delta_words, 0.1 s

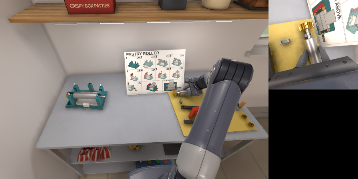R 364 673 625, -23 89 38, -9 -41 91, 39. Base. Head -3 46. Camera 718, 0 72 69, 100 0 0

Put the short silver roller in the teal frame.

R away 1 tipaway 0 close 10 B500500500
